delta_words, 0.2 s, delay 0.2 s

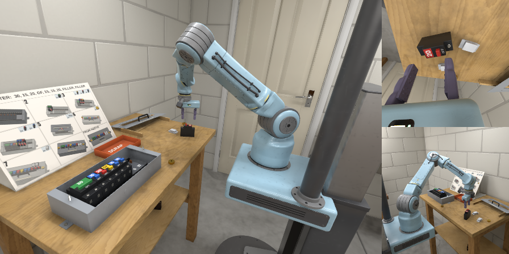R -19 315 929, 0 100 -1, -100 0 0, 50. Camera 1325, 2 37 93, 100 -6 0

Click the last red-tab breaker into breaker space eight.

R left 1 down 16 away 1 tipaway 0
